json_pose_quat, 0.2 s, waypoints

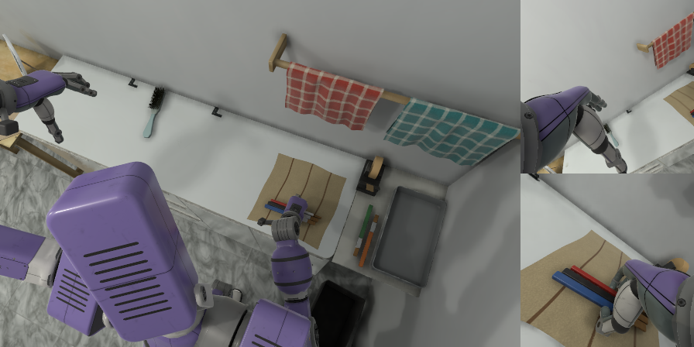R 427 -93 796, 0 0 -100, 100 -1 0, 21, tips 17 22 107, 17 70 108, 6 45 65, -10 42 57. L 309 349 1402, 0 0 -100, -100 0 0, 96, tips 15 12 123, 21 -106 124, 4 -106 125, -13 -107 122. Base. Camera 144 -190 1965, 30 21 -93, 39 -92 -8
{"right": {"position": [0.427, -0.093, 0.796], "rotation": [0.002, -0.710, -0.704, 0.000], "gripper": 0.021, "thumb": [0.017, 0.022, 0.107], "index": [0.017, 0.070, 0.108], "middle": [0.006, 0.045, 0.065], "ring": [-0.010, 0.042, 0.057]}, "left": {"position": [0.309, 0.349, 1.402], "rotation": [0.001, -0.707, 0.707, -0.001], "gripper": 0.096, "thumb": [0.015, 0.012, 0.123], "index": [0.021, -0.106, 0.124], "middle": [0.004, -0.106, 0.125], "ring": [-0.013, -0.107, 0.122]}, "base": [0.000, 0.000, 0.000]}

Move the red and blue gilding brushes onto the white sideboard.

{"right": {"position": [0.427, -0.092, 0.795], "rotation": [0.003, -0.710, -0.704, -0.001], "gripper": 0.019}, "left": {"rotation": [0.000, -0.707, 0.707, 0.000]}}
